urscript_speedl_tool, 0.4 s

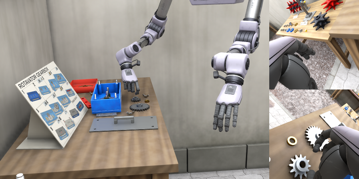R -34 506 1589, -1 100 0, 29 0 -96, 24, tips 16 19 108, 23 73 110, 5 43 74, -11 40 66, -27 38 60. L 300 452 1035, 0 100 0, 55 0 83, 96, tips 15 12 123, 26 -105 124, 5 -106 125, -16 -106 122, -40 -102 103. Base. Camera 1369, -2 29 96, 100 5 0

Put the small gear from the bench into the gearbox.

speedl(in_tool([0.011, 0.001, 0.015, -0.01, 0.00, -0.14]), a=5) # right
rq_move(192) # right
set_thumb([0.000, 0.000, 0.000]) # right
set_index([0.000, 0.000, 0.000]) # right
set_middle([0.000, 0.000, 0.000]) # right
set_ring([0.000, 0.000, 0.000]) # right
set_little([0.000, 0.000, 0.000]) # right
speedl(in_tool([0.000, 0.000, 0.000, 0.00, 0.00, 0.00]), a=5) # left
rq_move(0) # left
set_thumb([0.000, 0.000, 0.000]) # left
set_index([0.000, 0.000, 0.000]) # left
set_middle([0.000, 0.000, 0.000]) # left
set_ring([0.000, 0.000, 0.000]) # left
set_little([0.000, 0.000, 0.000]) # left
set_base([0.000, 0.000, 0.000])
